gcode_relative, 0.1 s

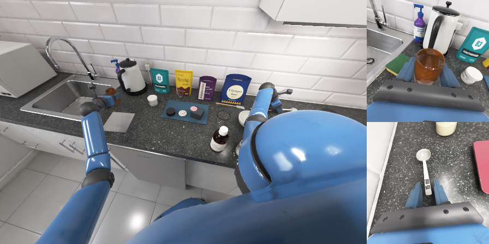R 318 -902 20, -39 -61 -69, -84 54 0, 32. L 841 48 135, 83 -44 -34, -47 -89 0, 60. Base. Head -29 50. Camera 98 -37 604, 56 -31 -77, -48 -88 0

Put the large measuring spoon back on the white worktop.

T1 G91 G1 X0.0 Y0.0 Z0.0 A0.0 B0.0 C0.0 S34.2
T2 G91 G1 X0.0 Y0.0 Z0.0 A0.0 B0.0 C0.0 S50.2
